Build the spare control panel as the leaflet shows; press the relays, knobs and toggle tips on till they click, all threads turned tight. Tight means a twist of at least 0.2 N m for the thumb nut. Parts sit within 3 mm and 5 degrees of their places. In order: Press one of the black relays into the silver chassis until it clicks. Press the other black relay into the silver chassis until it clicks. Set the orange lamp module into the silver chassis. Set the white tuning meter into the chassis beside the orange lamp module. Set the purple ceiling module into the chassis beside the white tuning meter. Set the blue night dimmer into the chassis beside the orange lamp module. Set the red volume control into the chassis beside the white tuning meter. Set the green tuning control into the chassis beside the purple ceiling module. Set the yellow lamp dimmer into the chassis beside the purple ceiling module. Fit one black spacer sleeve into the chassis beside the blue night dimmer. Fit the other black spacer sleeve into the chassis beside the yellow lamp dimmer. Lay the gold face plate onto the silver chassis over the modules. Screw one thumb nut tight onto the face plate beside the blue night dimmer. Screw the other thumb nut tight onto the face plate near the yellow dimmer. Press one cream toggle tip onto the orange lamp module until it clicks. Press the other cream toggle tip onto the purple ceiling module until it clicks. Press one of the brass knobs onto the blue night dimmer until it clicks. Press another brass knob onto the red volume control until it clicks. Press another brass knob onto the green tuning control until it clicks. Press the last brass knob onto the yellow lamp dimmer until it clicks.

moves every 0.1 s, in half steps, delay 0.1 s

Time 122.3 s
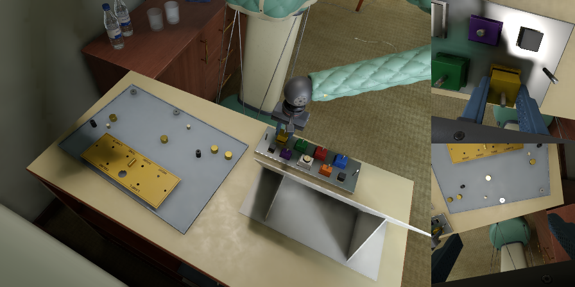C555 R446579412500600500415500553110e385540522 L563701395500600500412500547033e679596399

L500504502
L501506504
L499504504
L500506502
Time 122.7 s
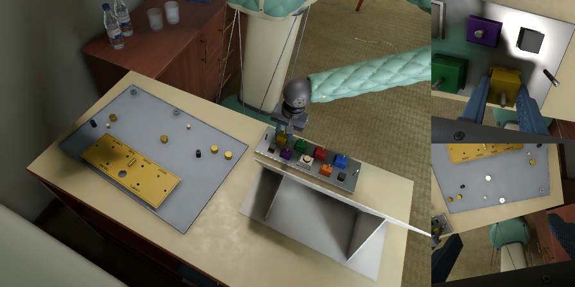C555 R446579412500600500415500553110e385540522 L563702395500600500412500547033e679596399

L500506502
hold
L500500502
L500500502500500500500
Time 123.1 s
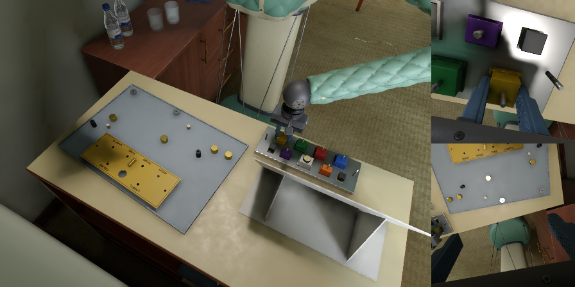C555 R446579412500600500415500553110e385540522 L564704395500600500412500547033e679596399

hold
hold
L500500502500500500510
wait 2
L499496504
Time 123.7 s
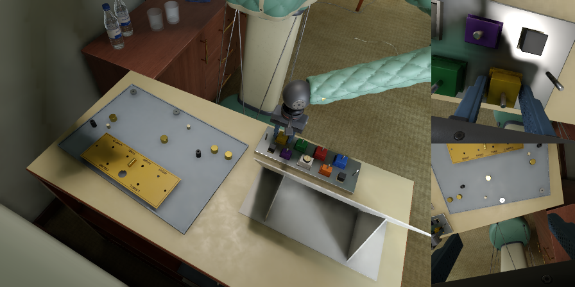C555 R446579412500600500415500553110e385540522 L564704394500600500412500547043e678596399

L499494504
L499486504
L500476502
L498460502
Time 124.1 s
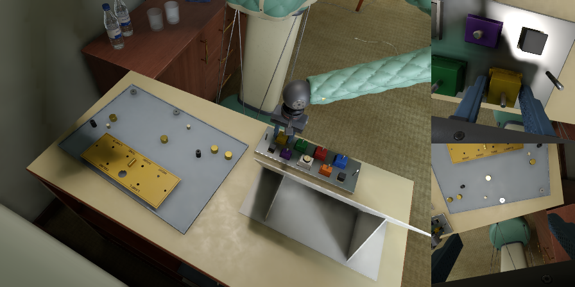C555 R446579412500600500415500553110e385540522 L564704395500600500412500547043e679596399

L496450501500500500486
L486452500
L476456498e474484482
L462462496
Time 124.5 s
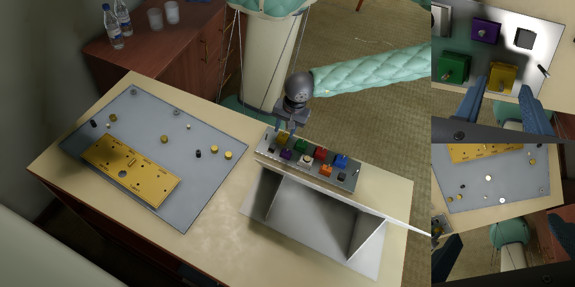C555 R446579412500600500415500553110e385540522 L562694394500600500412500547029e679593399

L453468493
L443476491
L433484488
L419490486
